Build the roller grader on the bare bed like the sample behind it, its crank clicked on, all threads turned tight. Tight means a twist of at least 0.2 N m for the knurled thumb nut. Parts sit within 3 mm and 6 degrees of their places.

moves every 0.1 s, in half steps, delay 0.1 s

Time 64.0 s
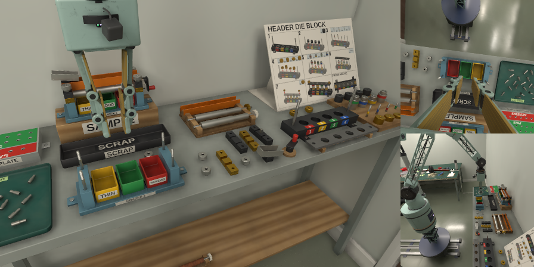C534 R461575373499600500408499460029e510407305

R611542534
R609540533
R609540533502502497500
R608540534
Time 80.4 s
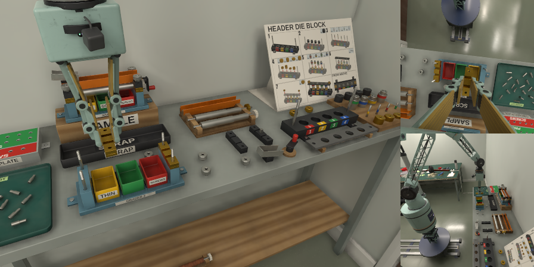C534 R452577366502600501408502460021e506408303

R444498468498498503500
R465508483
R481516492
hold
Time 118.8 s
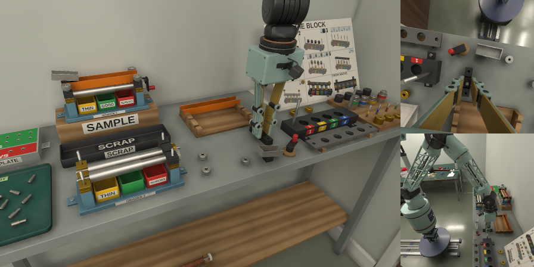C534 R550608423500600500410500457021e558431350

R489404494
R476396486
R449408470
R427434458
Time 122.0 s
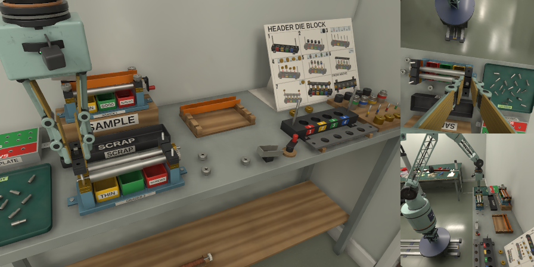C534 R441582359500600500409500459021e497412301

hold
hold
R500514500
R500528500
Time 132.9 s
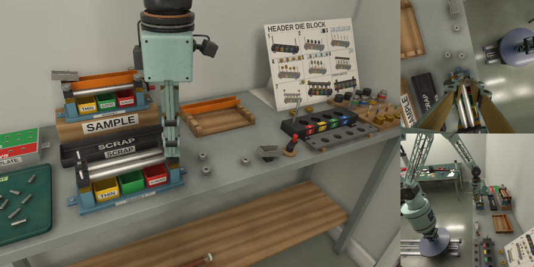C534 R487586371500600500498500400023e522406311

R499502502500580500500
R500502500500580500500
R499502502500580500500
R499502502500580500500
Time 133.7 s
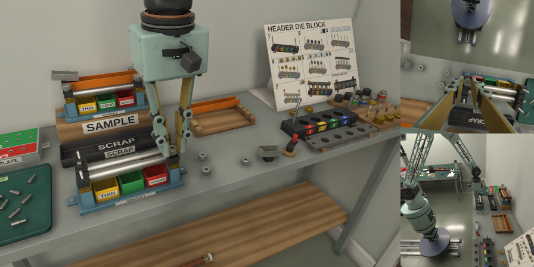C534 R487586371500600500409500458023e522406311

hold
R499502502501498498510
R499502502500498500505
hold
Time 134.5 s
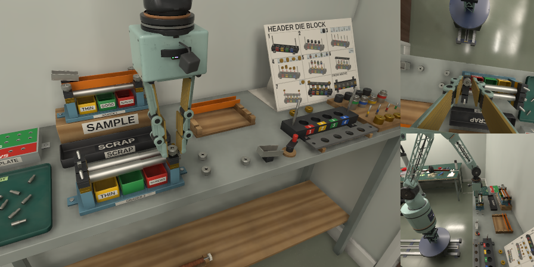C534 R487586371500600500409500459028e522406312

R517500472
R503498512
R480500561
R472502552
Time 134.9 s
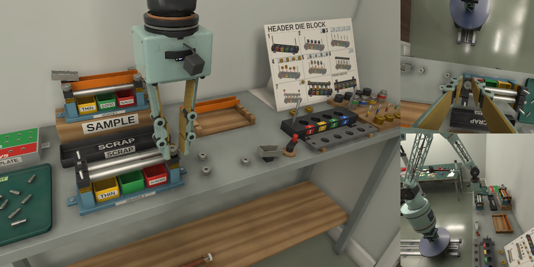C534 R488586371499600500409500459029e522405311

R481502508
R502498458503500500500
R524498435
R530498449
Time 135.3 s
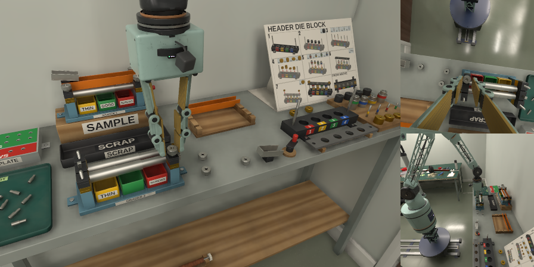C534 R487587371501600500409501459029e521407312

R522500492
R498500542
R474500569
R470500551
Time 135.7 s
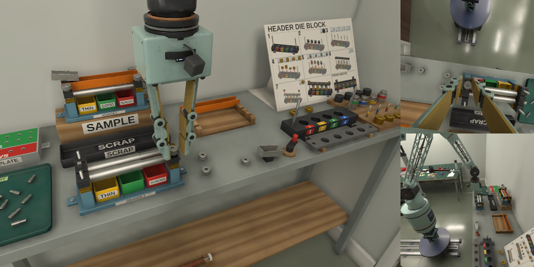C534 R488586371500600500409500458029e523405310

R479500507
R502500458
R524500435
R530500449
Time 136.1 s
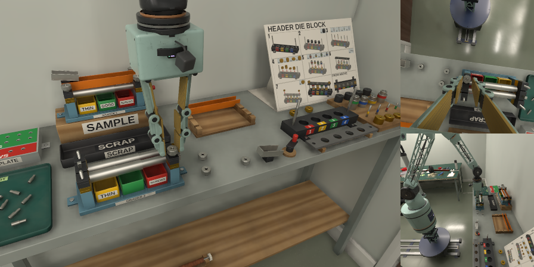C534 R487587371501600500409501459029e521407312

R522500492
R499500540
R475500567
R470500551
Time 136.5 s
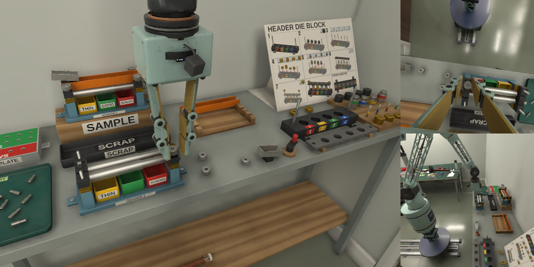C534 R488586371500600500409500458029e523405310

R478500508
R501498460
R525500433
R530500449
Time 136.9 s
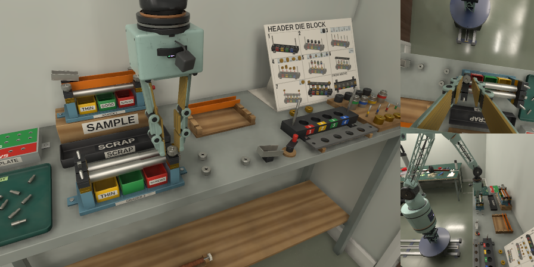C534 R487587371501600500409501459029e521407312

R522500492
R498500542
R475500567
R470500551
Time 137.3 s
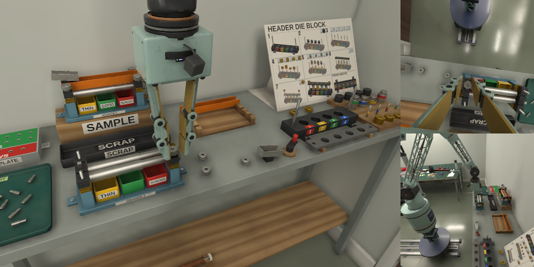C534 R488586371500600500409500458029e522405310

R479500507
R502498458
R525500433
R530500449
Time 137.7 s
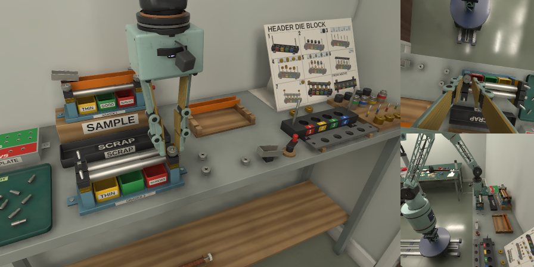C534 R487587371501600500409501459029e521407312

R522500492
R498500542
R475500567
R470502551
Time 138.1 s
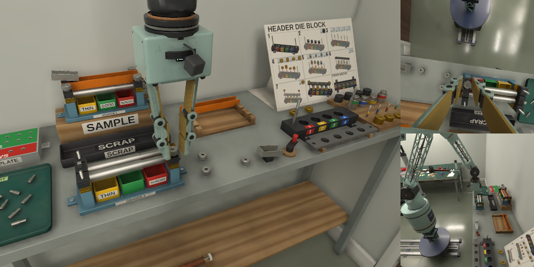C534 R488586371499600500409500458029e523405310

R479500507
R502498458
R525500433
R528500451
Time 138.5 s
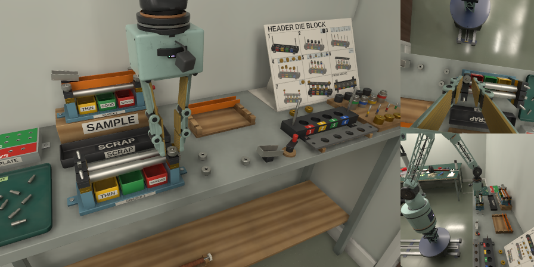C534 R487587371501600500409501459029e521407312

R522500492
R499500540
R475500567
R469500552
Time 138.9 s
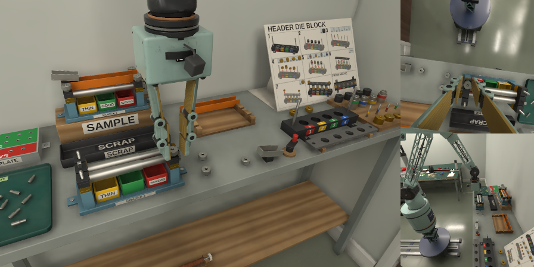C534 R488586371500600500409500458029e523405310

R479500511
R501500460
R525500433
R532500444
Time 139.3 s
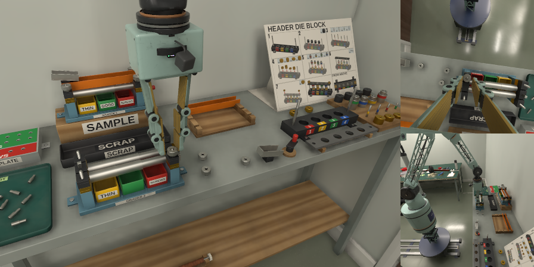C534 R486587371500600500409501458029e521407312

R523500487
R498502542
R477500568
R470502555
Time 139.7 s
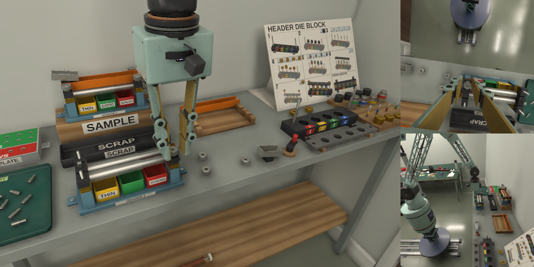C534 R488586371500600500409500458029e523405310

R476502514
R499500469
R518500448
R522500456
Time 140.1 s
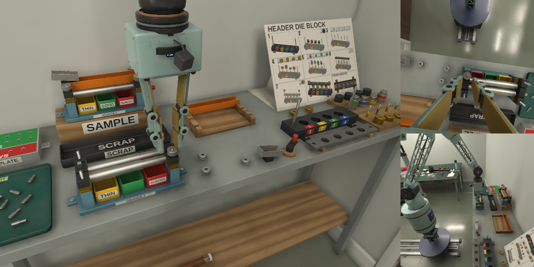C534 R486587373500600500409500458029e520407313

R506498502
R499502514
hold
hold
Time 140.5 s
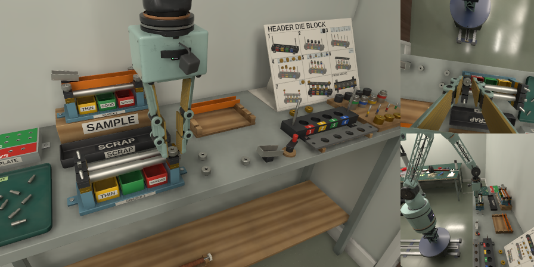C534 R487586371500600500409500459028e521406311

R502500501500500500484
hold
R500500500
hold
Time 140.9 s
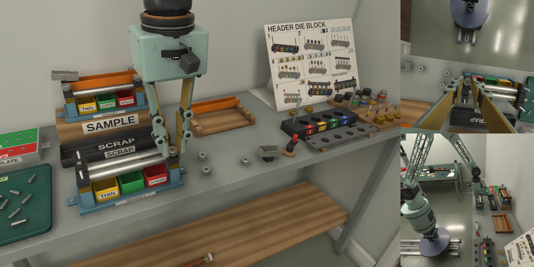C534 R487586371500600500409500459024e522406311

hold
hold
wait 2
R500500500500534500500
R500500500500568500500
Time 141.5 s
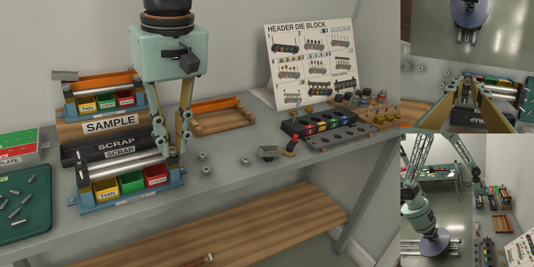C534 R487586371500600500408500461023e522406311

R500500500500580500500
R500500500500580500500
R500500500500580500500
R500500500500574500500
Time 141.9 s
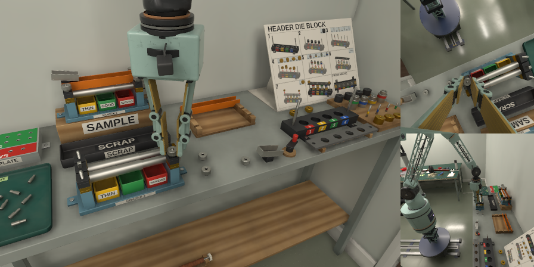C534 R487586371500600500402500519024e521406311

R500500500500548500500
R500500500500518500500
hold
hold
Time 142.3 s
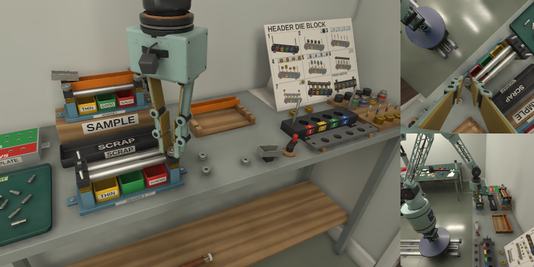C534 R487586371501600500411500546023e521406311

R500500500500536500500
R500500500502570501500
R500500500502582501500
R500500500500580500500
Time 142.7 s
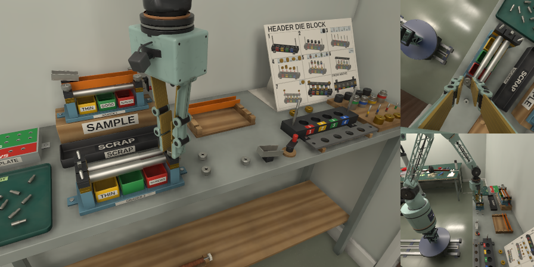C534 R487587371500600501431500572024e521406311

R500500500498556499500
R500500500500522500500
hold
hold
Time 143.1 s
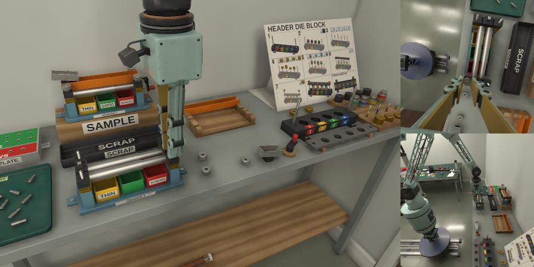C534 R487587371501600500458500591023e521406311

R500500500502500501514
hold
hold
hold
hold
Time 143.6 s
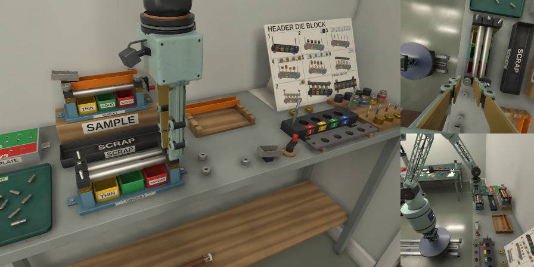C534 R487587371500600500458500591037e522406311

hold
R500470500
R500438500500498500500
R503426500500492500500
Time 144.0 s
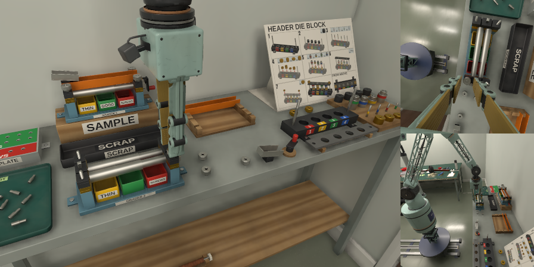C534 R487582371500600501457500591037e522405310

R506438505498482499500
R514462508498462499500
R521486509498446499500
R526510513498434499500
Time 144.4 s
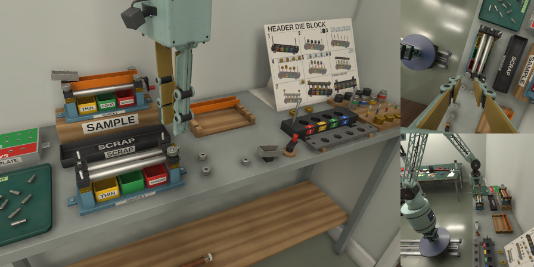C534 R490571372500600501439499579037e528399303

R527526514500428500500
R530534513500426500500
R529534512500426500500
R529532512500426500500
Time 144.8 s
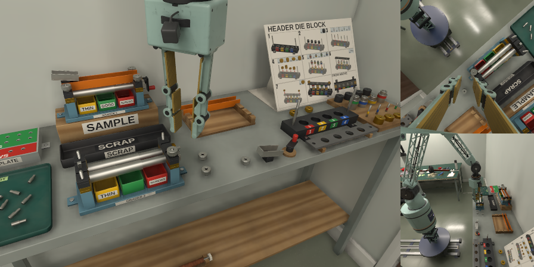C534 R496576375500600500407500536037e530401307

R529532512501426498500
R529532512501426498500
R530534513501426498500
R527530514501430498500
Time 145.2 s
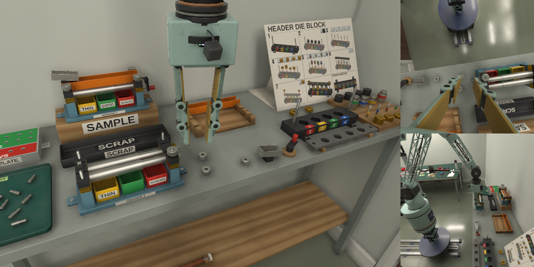C534 R502584378500600500402500480037e531404313

R521526512500440500500
R518532506500454500500
R515544507501466498500
R508544503503480500500
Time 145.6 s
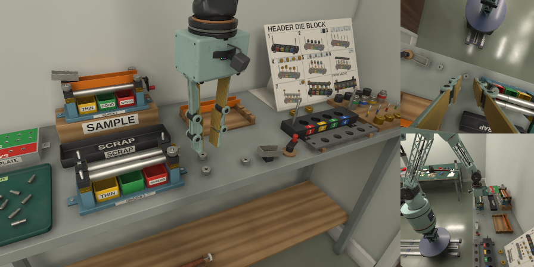C534 R507591380500600499419499441037e532408319

R503534500
R501518498
R498506499501500498500
hold
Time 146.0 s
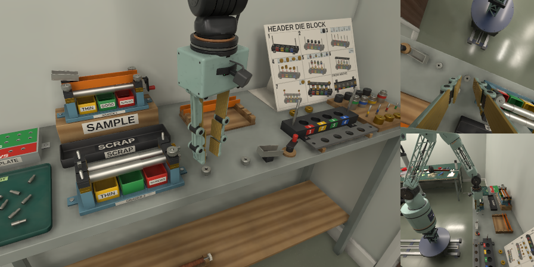C534 R507597380500600500423500437037e531412324

R499498502500500500500
hold
R500500500
hold
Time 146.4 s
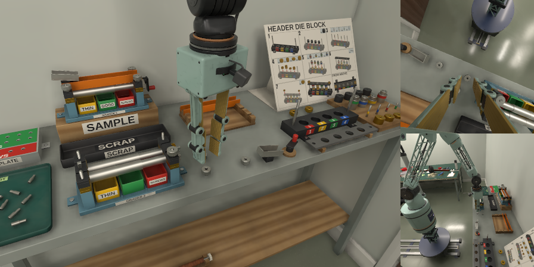C534 R507597381500600500423500436037e531412324

R500516500
R500534500
R500546500
R500544500
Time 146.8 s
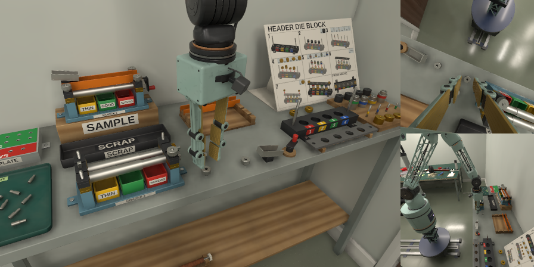C534 R507602381500600500423500437037e530414326

R499536502
R500526500
R500512500
hold
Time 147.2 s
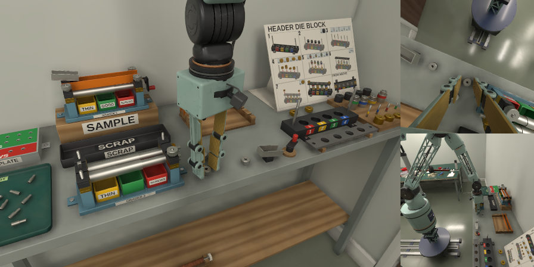C534 R507609381500600500423500437037e527419331

hold
hold
R500500500500500500478
hold
hold
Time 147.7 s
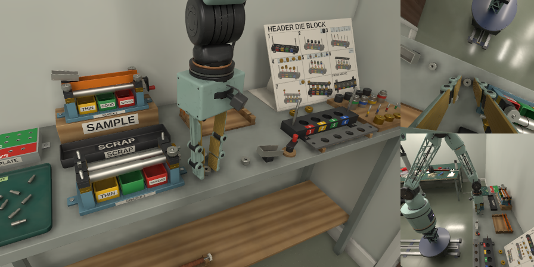C534 R507609381500600500423500437036e527419331

hold
hold
hold
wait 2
R500474500500498500500
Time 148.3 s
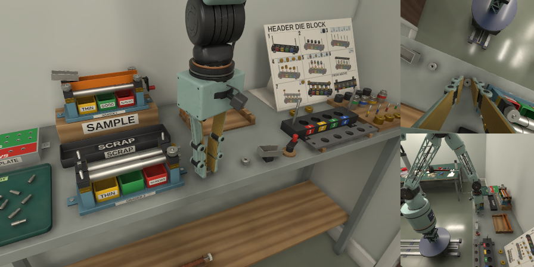C534 R507609381500600500423500437024e527419331

R497448500500494500500
R492436501500484500500
R483442505500470500500
R475452506498452499500
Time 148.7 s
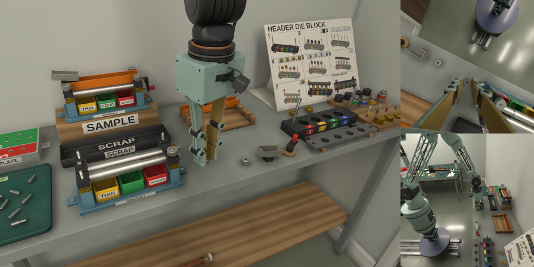C534 R506599381500600501429500430024e529414325

R469458507498438499500
R464464510500432500500
R463462509499428502500
R463464509499428502500
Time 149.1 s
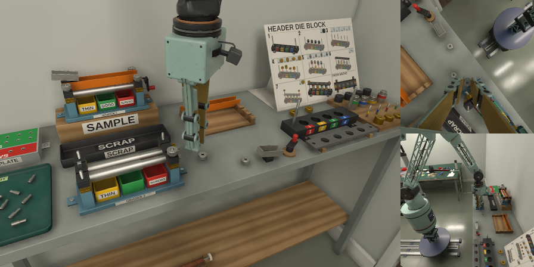C534 R499589383500600500469500405024e528410320

R463464509500430500500
R463464509500430500500
R463462509500428500500
R464464510500430503500
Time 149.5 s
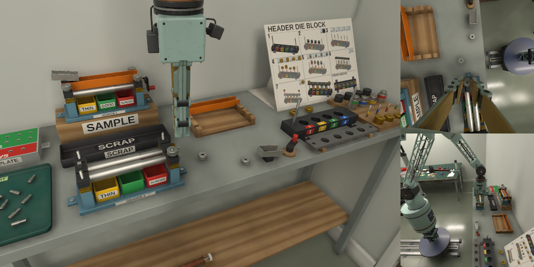C534 R491581384501600500524500403024e525408316

R467464507499434502500
R469468507499440502500
R472474506500448500500
R479482507502460501500
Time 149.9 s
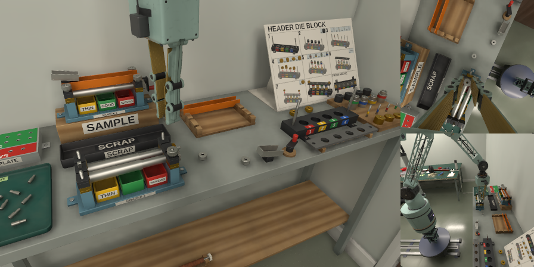C534 R483573386501600500567499426024e524406313

R485488503500472503500
R492502501499482502500
R494512501500490500500
hold
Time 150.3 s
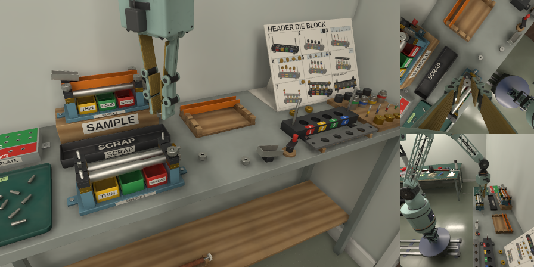C534 R480572386500600500580500440024e522406312

R500502500
hold
hold
R500520500
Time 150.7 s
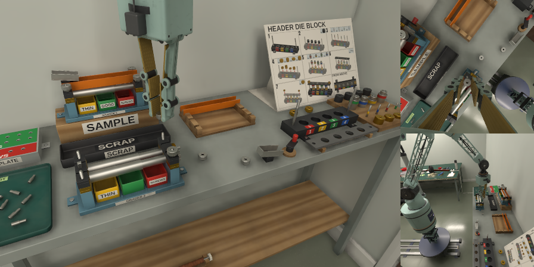C534 R480573387500600500581500441024e522407312

R500538500
R499544502
R501534498
R500526500
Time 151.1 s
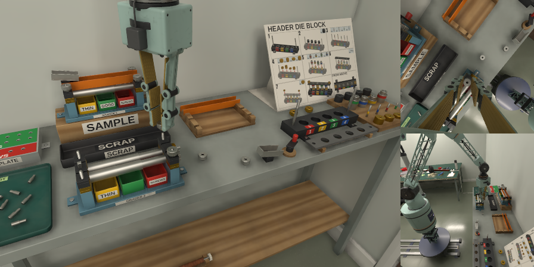C534 R480580387500600500580499441024e520410316

R500516500
hold
hold
R500500500
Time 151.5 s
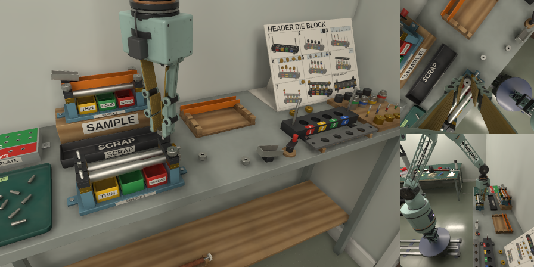C534 R480584387500600500580500441024e519411318

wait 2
R500504500
R500510500
R500514500
R500512500
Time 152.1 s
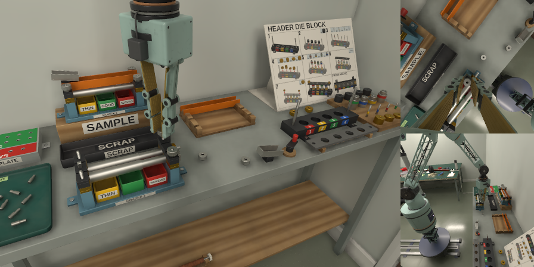C534 R480585387500600500580500441024e519412318

hold
hold
hold
hold
R500504500500534500500
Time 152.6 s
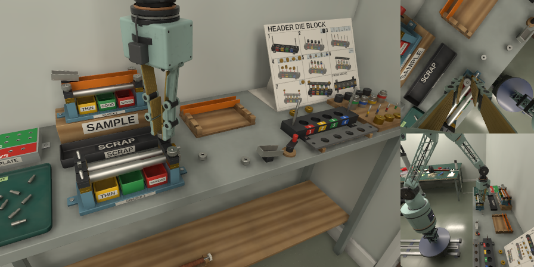C534 R480586387500600500580500441024e518413319

R500504500500568500500
R500502500500580500500
R500502500500580500500
R500502500500580500500
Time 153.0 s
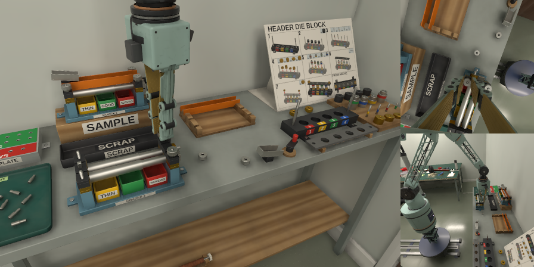C534 R480586387500600500550500414024e518413319

R499502502500580500500
R499502502500580500500
R500502500500580500500
R500502500500582500500
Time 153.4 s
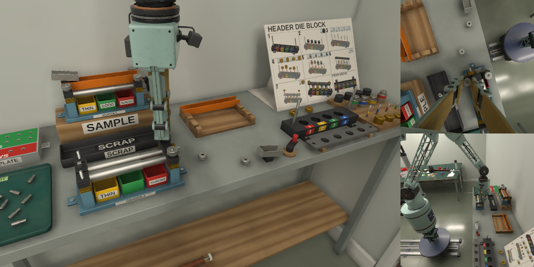C534 R480586387500600500492500400024e518413319

R499502502500582500500
R499502502500580500500
R499502502502580501500
R499502502502580501500
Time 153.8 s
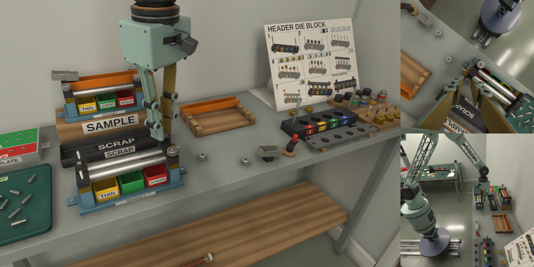C534 R480586387500600500435500424024e518413319

R499502502500562500500
R499502502500528500500
hold
hold
